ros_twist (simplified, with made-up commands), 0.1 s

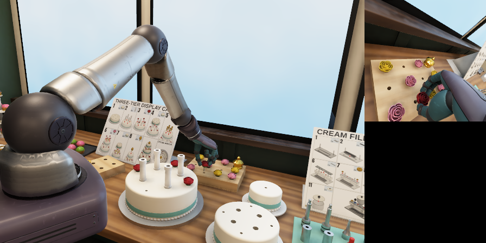R 677 234 884, 0 0 -100, 94 -34 0, 23, tips 15 27 124, 23 65 125, 7 65 125, -10 40 59, -21 40 54. Base. Camera -14 -501 1343, 59 76 -28, 80 -60 4

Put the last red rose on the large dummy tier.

twist: {linear: {x: -0.052, y: -0.008, z: 0.217}, angular: {x: -0.01, y: 0.00, z: -0.10}}
gripper: {position: 0.008}
thumb: {thumb_x: 0.000, thumb_y: 0.000, thumb_z: 0.000}
index: {index_x: 0.000, index_y: 0.000, index_z: 0.000}
middle: {middle_x: 0.000, middle_y: 0.000, middle_z: 0.000}
ring: {ring_x: 0.001, ring_y: 0.009, ring_z: -0.023}
little: {little_x: -0.004, little_y: 0.008, little_z: -0.011}
cmd_vel: {linear: {x: 0.000, y: 0.000}, angular: {z: 0.00}}
